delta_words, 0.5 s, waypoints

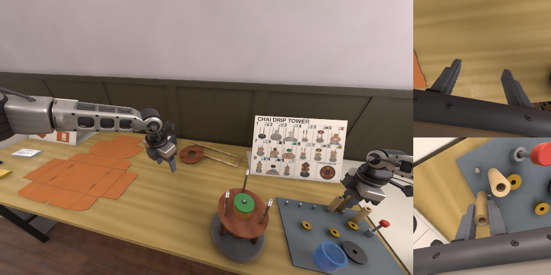R 525 482 302, 0 100 0, -39 1 -92, 19. L -159 388 399, 3 99 14, 84 5 -54, 67. Base. Camera 550, 0 54 84, 100 0 0

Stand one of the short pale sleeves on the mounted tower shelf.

R left 5 up 96 near 1 close 7 B500500500
